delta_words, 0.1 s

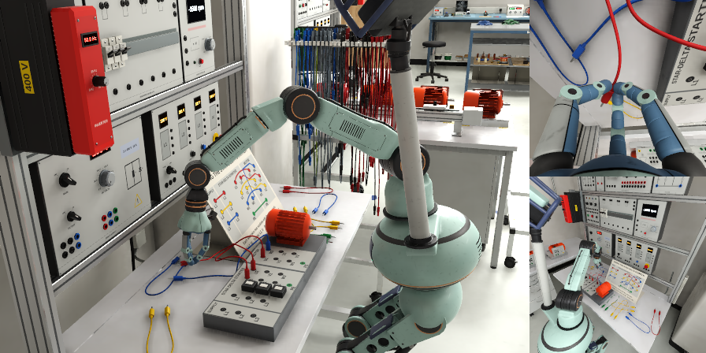R -232 775 1364, -10 98 -18, 51 -10 -86, 4, tips 0 -18 146, 4 -1 147, -6 3 148. Base. Camera 881, -1 36 93, 100 3 0

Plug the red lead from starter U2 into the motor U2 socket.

R left 2 up 26 away 2 tipnear 8 cw 16 tipleft 1 close 4t500504499i492499496m510494494 B500500500
